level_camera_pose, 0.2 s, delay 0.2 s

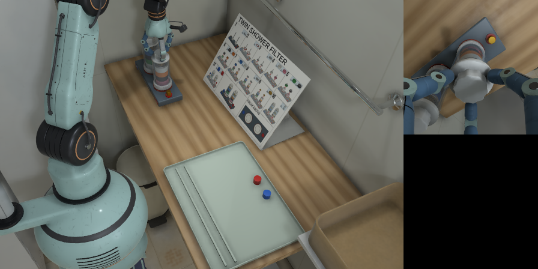R -145 913 1205, 0 100 0, -67 0 -74, 49, tips 0 -32 146, 28 16 147, -28 17 147. Base. Camera 1950, 1 75 66, 100 -1 0
R464728551500600500433500426049t500500500i500500500m500500500 B500500500

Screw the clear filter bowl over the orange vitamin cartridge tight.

R464728551500600500433500426023t500508500i491494498m510494498
